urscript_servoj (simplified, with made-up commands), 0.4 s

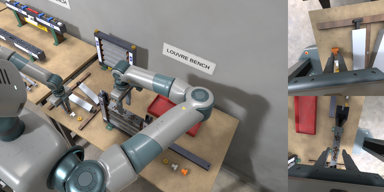R joints 94 24 -96 118 -90 85 4, 488 -46 1018, 0 0 -100, -100 0 0, 54. L joints 78 63 -121 125 -121 58 -17, 398 337 786, 0 -4 -100, 100 2 0, 15. Torso joints 774. Base. Camera 0 -437 1902, 54 31 -79, 53 -84 3
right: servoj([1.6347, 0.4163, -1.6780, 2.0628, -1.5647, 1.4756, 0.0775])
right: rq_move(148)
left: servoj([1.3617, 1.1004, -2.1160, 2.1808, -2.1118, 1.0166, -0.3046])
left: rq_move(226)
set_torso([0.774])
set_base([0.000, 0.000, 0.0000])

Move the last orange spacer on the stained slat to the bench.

right: servoj([1.5495, 0.4071, -1.7534, 2.0427, -1.6817, 1.4148, 0.0802])
left: servoj([1.3599, 1.1000, -2.1163, 2.1793, -2.1124, 1.0144, -0.3054])
left: rq_move(255)
set_base([0.000, 0.000, -0.0003])
